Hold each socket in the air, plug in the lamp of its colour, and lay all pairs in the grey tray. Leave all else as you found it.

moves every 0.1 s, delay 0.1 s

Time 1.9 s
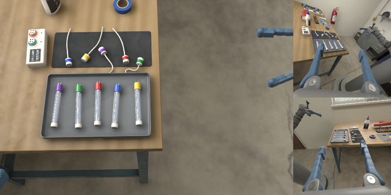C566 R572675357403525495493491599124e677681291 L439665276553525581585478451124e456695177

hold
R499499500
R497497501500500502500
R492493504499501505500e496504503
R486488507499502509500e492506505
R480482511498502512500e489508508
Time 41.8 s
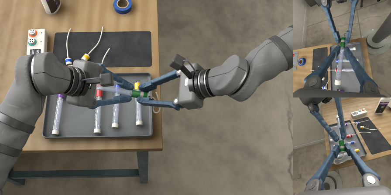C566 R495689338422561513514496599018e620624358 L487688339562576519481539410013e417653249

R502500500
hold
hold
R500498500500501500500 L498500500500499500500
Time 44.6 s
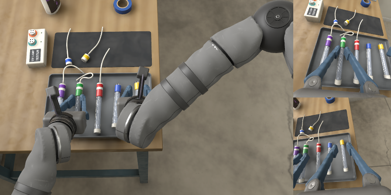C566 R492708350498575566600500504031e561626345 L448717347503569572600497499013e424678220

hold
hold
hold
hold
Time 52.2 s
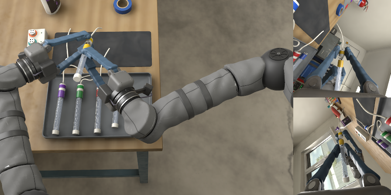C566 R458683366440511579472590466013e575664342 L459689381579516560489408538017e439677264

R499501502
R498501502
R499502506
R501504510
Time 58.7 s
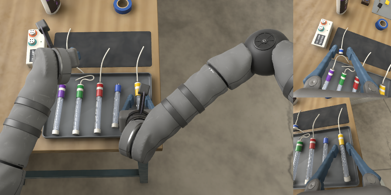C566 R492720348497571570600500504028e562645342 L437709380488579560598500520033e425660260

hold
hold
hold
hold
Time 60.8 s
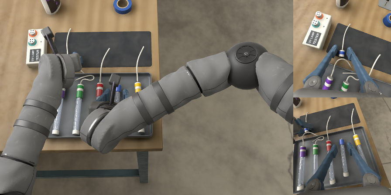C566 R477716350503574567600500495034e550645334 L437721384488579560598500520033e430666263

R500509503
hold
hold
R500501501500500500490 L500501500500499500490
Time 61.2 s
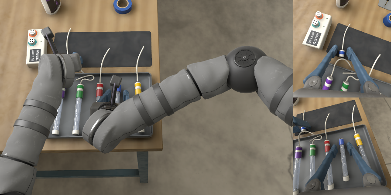C566 R477720352503574567600500496034e551648333 L437721384488579560598500520033e430666263

R500501501500500500490 L500501500500499500490
R500501501500500500490 L500501500500500500490
hold
hold
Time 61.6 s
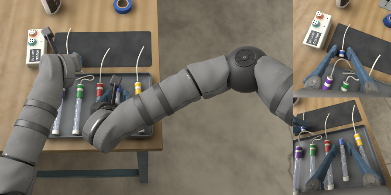C566 R477720352503574567600500496029e551648334 L437721384487579560598500521032e430666263

R500501500500500500475 L500501501500500500475
hold
R500500500
hold
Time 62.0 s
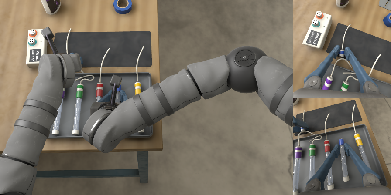C566 R477720352503574567600500496013e551648334 L437721384487579560598500520017e430666263

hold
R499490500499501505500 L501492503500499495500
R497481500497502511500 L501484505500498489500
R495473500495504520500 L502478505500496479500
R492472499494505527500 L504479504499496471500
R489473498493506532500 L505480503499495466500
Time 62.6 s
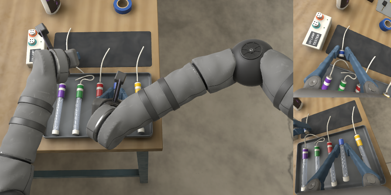C566 R476715352496576565599511494013e555645337 L437717385495580559597489523017e429664263

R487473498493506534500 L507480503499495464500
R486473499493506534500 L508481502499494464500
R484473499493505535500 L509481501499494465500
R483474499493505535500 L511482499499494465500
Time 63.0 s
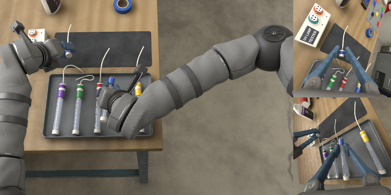C566 R472706351471574560587547484013e566645345 L439710386524577558583452529017e430664264

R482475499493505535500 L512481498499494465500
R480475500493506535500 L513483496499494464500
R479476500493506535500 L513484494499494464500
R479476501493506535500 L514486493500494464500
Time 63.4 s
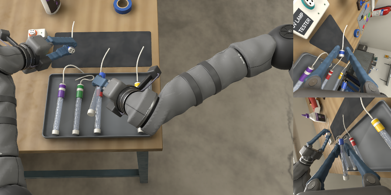C566 R466698351449564558564573475013e576650348 L442704385547565559558427535017e431666265

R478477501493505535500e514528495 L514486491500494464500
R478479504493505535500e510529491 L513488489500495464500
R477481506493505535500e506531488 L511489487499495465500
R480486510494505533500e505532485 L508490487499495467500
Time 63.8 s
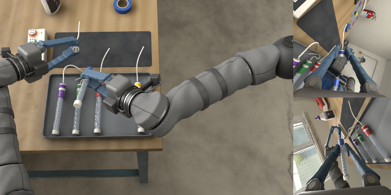C566 R458689352429541558522590463013e581660347 L448699382567538563514409539017e434672263

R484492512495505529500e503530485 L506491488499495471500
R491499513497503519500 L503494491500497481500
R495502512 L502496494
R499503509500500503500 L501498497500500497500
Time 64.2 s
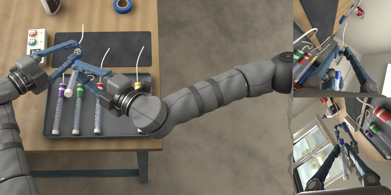C566 R452685355422519560488590457013e582670342 L450696378573515567480411541017e437680259

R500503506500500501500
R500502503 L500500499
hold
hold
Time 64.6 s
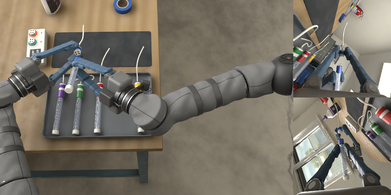C566 R452686358422516560486589457013e583670342 L450695377573513567478411541017e437680258

hold
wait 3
R499503509501497502500
R498507516501493504500
R498508517
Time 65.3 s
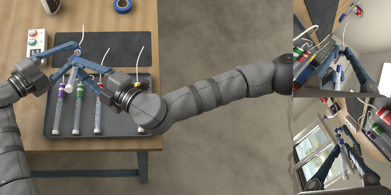C566 R451687359421515559485589457013e583670342 L450695377573513567478411541017e437680258

R499505511501496502500
R500502505
R500502503
R499501502
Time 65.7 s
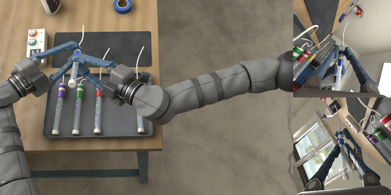C566 R451688363418513556485589457013e586669343 L450695377573513567478411541017e437680258

R497501502
R498503506
R499505510
R500505511
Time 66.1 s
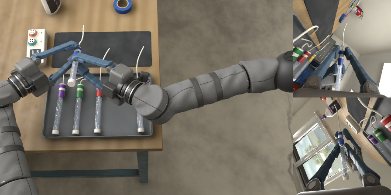C566 R450689364418513555485589457013e585669343 L450695377573513567478411541017e437680258

R501504511
hold
R501503508
hold
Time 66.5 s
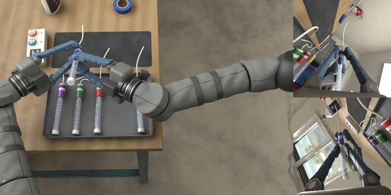C566 R450689365417512555485589457013e586669343 L450696378573513567478411541017e438680258

hold
R500504511
R499506514
Re498495502
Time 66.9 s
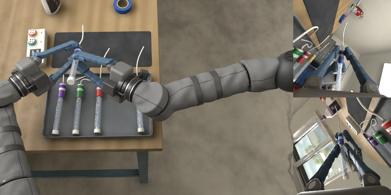C566 R450690366417512555485589457013e586669343 L450696378573513567478411541017e438680258

R501504511
R502499502
R503496494
R502496493
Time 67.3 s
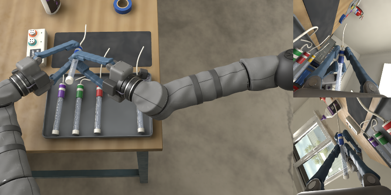C566 R450690366417512555485589457013e586668344 L451696378573513567478411541017e438680259

hold
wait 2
L500500500
hold
hold
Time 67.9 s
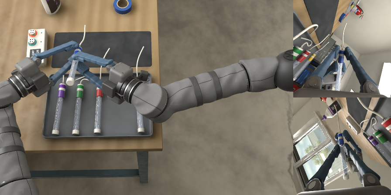C566 R450689365418513556485589458013e585668344 L451695377573513567478411541017e437681258

hold
hold
L500500500
hold
hold
hold
L500500501500500500519
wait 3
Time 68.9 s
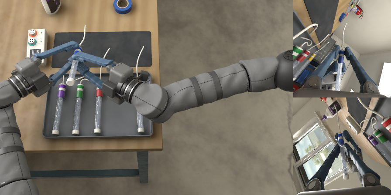C566 R451689365418513556485589458013e585668344 L451695377573513567478411541017e437681257

hold
hold
R502500500500499499500 L497501499
R508499496501499496500 L483502497
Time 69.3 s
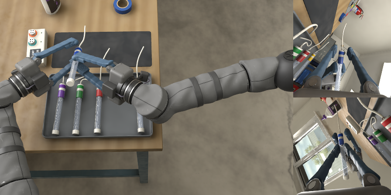C566 R451689364418513556485589457013e585669344 L451695377573513567478411541036e437681258

R515499492502498490500 L466502495
R520501488503497482500 L453491493
R521505488505495474500e505458521 L451478492
R520509487506494469500e498449520 L466467495
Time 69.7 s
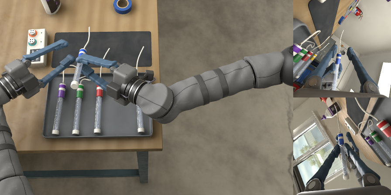C566 R455689362418520554494591459013e588665346 L441695376573512567478411541036e435676260

R520512488506493466500e491445517 L484465497
R520514487506493465500e485446512 L497475500
R520515487506493465500e480448507
R520517488506494465500e475451502
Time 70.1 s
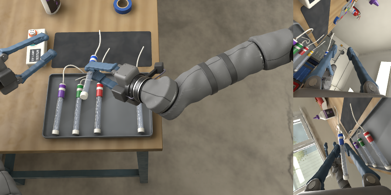C566 R461692358426545551531589466013e587648352 L433684374573513567478411541036e431669261

R519518489506494465500
R518519489506494465500
R517519490506494465500
R517520490506494465500
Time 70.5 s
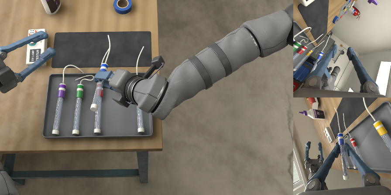C566 R467698354442565550562574475013e578633353 L433683375573513567478411541036e430669261

R515520491506494465500
R514522492506494466500
R513522493506494466500
R512521494506494468500
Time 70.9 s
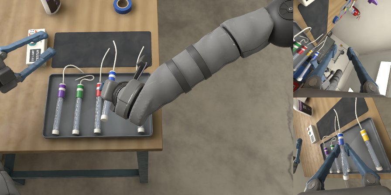C566 R473706350472581552590540486013e565625347 L433683375573513567478411541036e430669261

R510520495506494470500
R507521496505495477500
R505523497503497485500
R503521498
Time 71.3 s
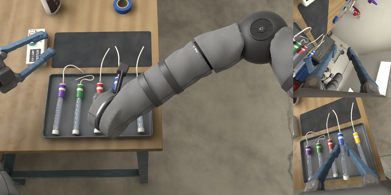C566 R477713348498583556600506495013e551626338 L433683375573513567478411541036e430669261

R502518499501500497523
R501511500
hold
R500502500
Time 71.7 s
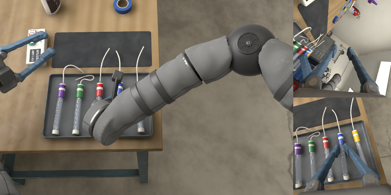C566 R478719348503582557600500495013e548631335 L433683375573513567478411541036e430669261

hold
hold
hold
hold
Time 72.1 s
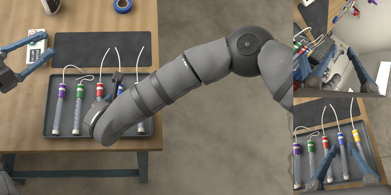C566 R478720348503582557600499495036e548631335 L433683375573513567478411541036e430669261

R500484496
R500467491
R499448486
R500441484500500500500
R500444485
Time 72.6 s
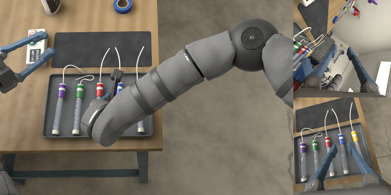C566 R478711345502582557600500496036e548625335 L433683375573513567478411541036e430669261

R500454487
R500472492
hold
R500497499
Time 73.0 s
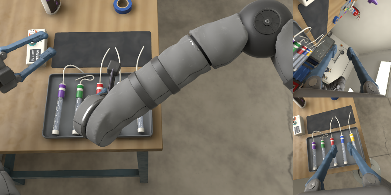C566 R477694341502582557600500496036e548613334 L433683375573513567478411541036e430669261

hold
hold
hold
hold
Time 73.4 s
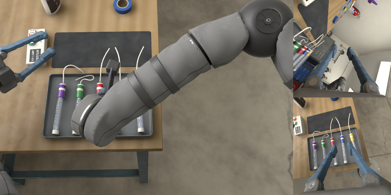C566 R477693340503582557600500496036e548612334 L433683375573513567478411541036e430669261

hold
hold
hold
hold
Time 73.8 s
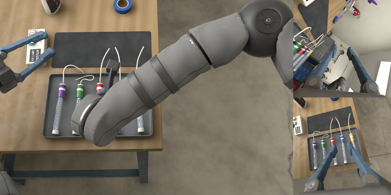C566 R477693341503582557600500496036e548612334 L433683375573513567478411541036e430669261

hold
hold
hold
hold
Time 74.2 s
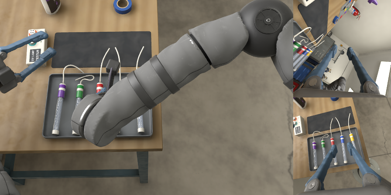C566 R477693341503582557600500496036e548612334 L433683375573513567478411541036e430669261

done
